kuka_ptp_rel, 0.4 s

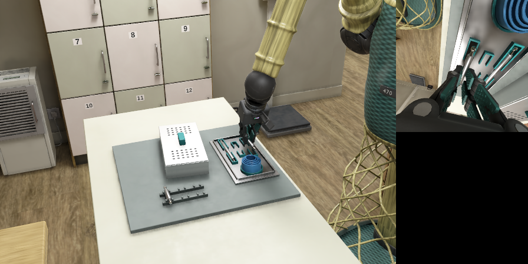R joints 146 -12 4 123 -26 -35 -41, 573 -219 68, -12 -39 -91, 96 -27 -1, 11. Torso joints 624. Base. Camera 1325 762 763, -44 -76 -48, -85 52 -4

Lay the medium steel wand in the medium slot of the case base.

PTP_REL {A1 -1.59, A2 -0.58, A3 -0.40, A4 -0.21, A5 -0.17, A6 1.41, A7 0.62}
GRIP(8.7)
